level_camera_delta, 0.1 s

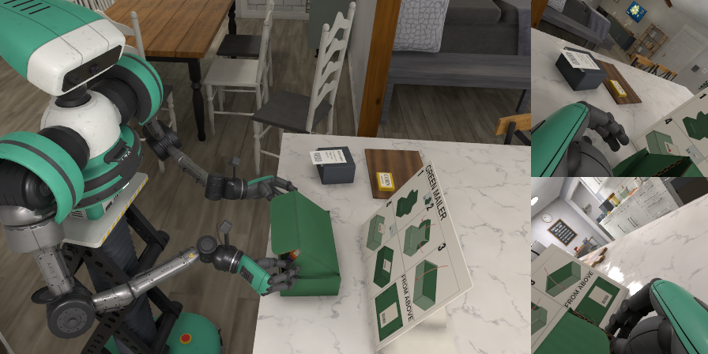R 71 849 711, 93 19 31, 30 9 -95, 0, tips 14 33 126, 23 46 123, 5 47 121, -10 43 56, -22 42 51. L 73 833 960, 84 27 -47, -47 -8 -88, 48, tips 13 -3 125, 23 -66 125, 7 -67 125, -10 -40 66, -22 -39 59. Base. Camera 961, 0 62 79, 100 0 0

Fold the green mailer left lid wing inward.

R501504489499502501500t504535485i496492496m500496498r500499500l500500500 L533468517507510518468t503467497i500500500m501500500r500500500l500500500 B500500500
